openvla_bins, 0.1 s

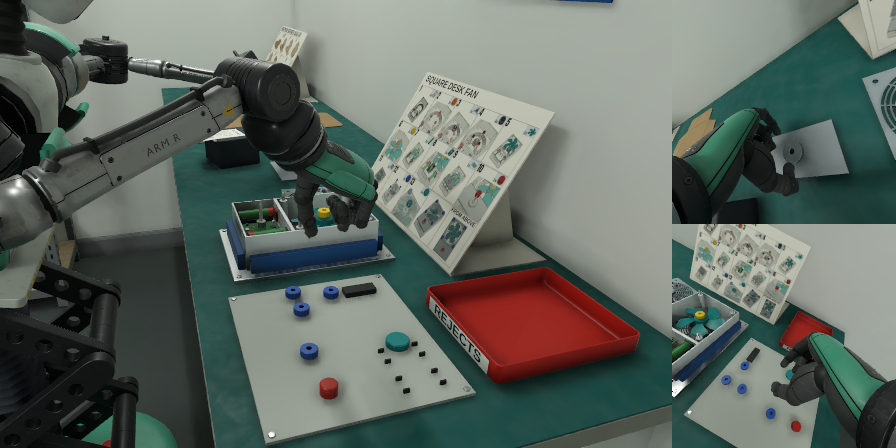R -9 0 640, -14 75 64, 91 -15 38, 15, tips 15 26 125, 15 68 125, 6 44 74, -10 40 66, -21 39 59. L -115 -160 1331, -2 91 41, -81 22 -54, 30, tips 16 -16 107, 16 -78 107, 6 -44 74, -10 -40 66, -22 -39 59. Base. Camera 433, 2 -91 -42

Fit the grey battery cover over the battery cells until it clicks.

128 128 128 128 128 128 40 128 128 128 128 128 128 128 128 128 128 128 128 128 128 128 128 129 128 128 128 128 81 128 128 128 128 128 128 128 128 128 128 128 128 128 128 128 128 128 128
